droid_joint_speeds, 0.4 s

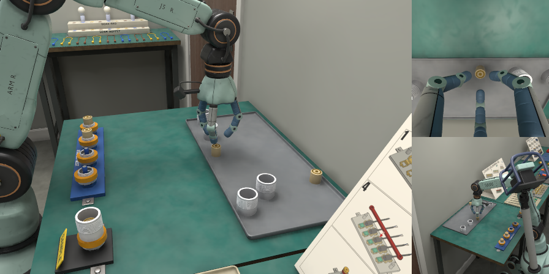R joints -3 2 96 0 68 -57, 459 22 66, 0 1 -100, 50 87 0, 38, tips 0 -27 146, 24 14 146, -24 14 146. Torso joints 23. Base. Camera 237 -691 444, 23 86 -46, 97 -26 0

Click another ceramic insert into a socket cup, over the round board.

[0.01, 0.03, 0.10, 0.00, -0.14, -0.01, 0.73, 0.000, 0.000, 0.000, 0.000, 0.000, 0.000, 0.000, 0.000, 0.000, 0.000, 0.000, 0.000, 0.000]
